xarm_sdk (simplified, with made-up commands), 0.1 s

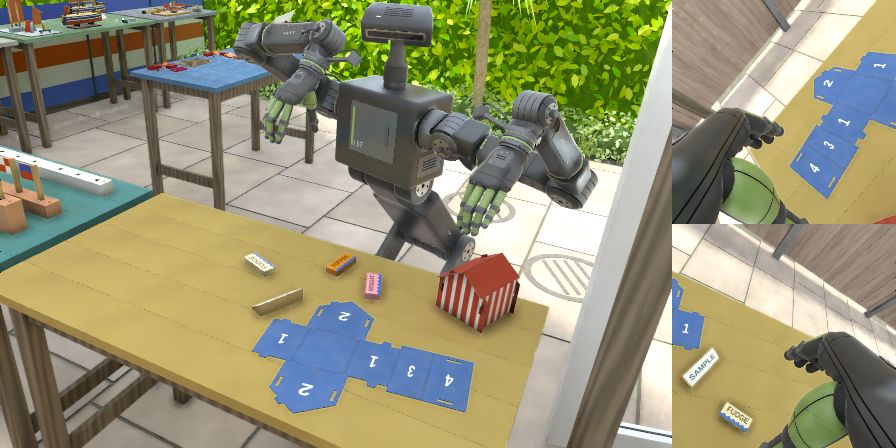R 424 48 1163, 0 0 -100, 100 0 0, 96, tips 15 -12 123, 21 106 124, 4 106 125, -13 107 122, -28 104 102. L 353 494 1099, 0 0 -100, -100 2 0, 96, tips 15 12 123, 21 -106 124, 4 -106 125, -13 -107 122, -28 -104 102. Base. Camera 1270 965 1578, -65 -60 -46, -69 72 5
right.set_servo_cartesian([423.7, 48.2, 1163.1, -179.9, 0.1, 90.0])
right.set_gripper_position(850)
right.move_thumb(14.9, -12.0, 123.1)
right.move_index(21.1, 105.6, 124.2)
right.move_middle(3.9, 106.3, 125.3)
right.move_ring(-12.6, 106.7, 121.6)
right.move_little(-28.2, 104.3, 102.2)
left.set_servo_cartesian([352.8, 493.9, 1099.1, 179.9, -0.2, -91.0])
left.set_gripper_position(850)
left.move_thumb(15.0, 12.0, 123.1)
left.move_index(21.1, -105.7, 124.2)
left.move_middle(3.9, -106.2, 125.3)
left.move_ring(-12.6, -106.9, 121.5)
left.move_little(-28.2, -104.4, 102.2)
base.move(0.0, 0.0, 0.0)

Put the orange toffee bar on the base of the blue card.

right.set_servo_cartesian([423.7, 48.2, 1163.3, -180.0, 0.1, 90.0])
left.set_servo_cartesian([358.6, 488.5, 1091.0, 180.2, -0.7, -92.3])
